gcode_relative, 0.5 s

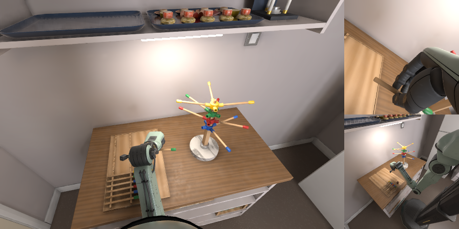R 568 -24 160, 15 -19 -97, 95 -26 20, 5, tips 19 40 149, 31 63 150, 8 65 150, -13 51 68. Base. Head -11 43. Camera 111 -16 821, 72 -14 -68, -19 -98 0

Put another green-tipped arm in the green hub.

G91 G1 X-16.3 Y-125.2 Z63.4 A-7.5 B-12.4 C-10.0 S0.0
